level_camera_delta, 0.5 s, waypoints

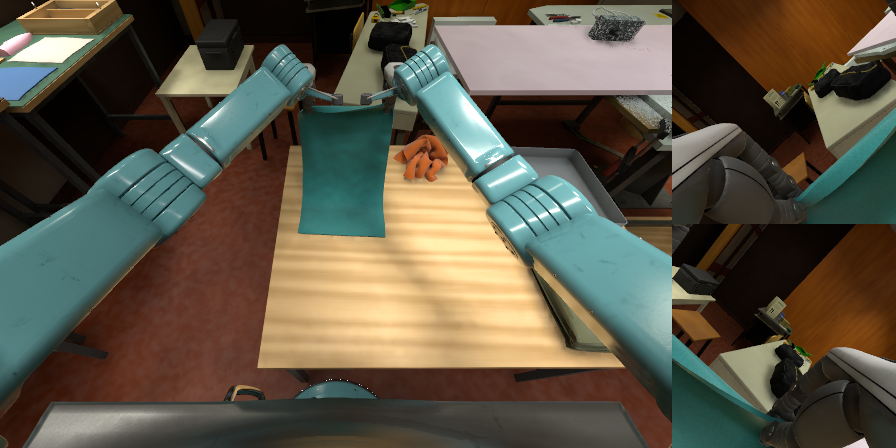R 126 363 608, 1 94 35, 1 -35 94, 0, tips 17 37 125, 21 51 126, 4 48 126. L -66 368 614, 0 94 34, -1 34 -94, 0, tips 16 -37 125, 22 -49 125, 6 -49 125. Base. Head 0 55. Camera 1353, 0 82 57, 100 0 0

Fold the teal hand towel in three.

R500500490500500500501t502536482i497476488m502486492 L499500491500501500500t503464482i496524487m499510495 E500500
